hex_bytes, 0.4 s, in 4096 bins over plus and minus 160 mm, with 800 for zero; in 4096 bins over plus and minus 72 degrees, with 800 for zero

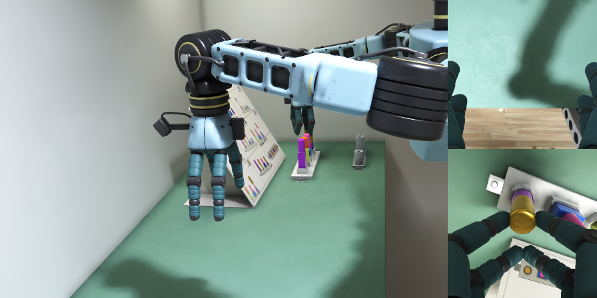R 206 494 1792, 0 100 0, 11 0 -99, 19, tips 19 -17 130, 19 18 130, -19 7 127, -19 -6 127. L -36 333 867, 0 100 0, 25 0 97, 112, tips 19 66 131, 19 -66 131, -19 -66 131, -19 66 131. Base. Camera 582, -2 29 96, 100 8 0

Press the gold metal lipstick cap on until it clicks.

8048007FA800800800F708007BE82480086682D8008218128007EF810800800800800800800000800800800800800800800800800800800800800800800
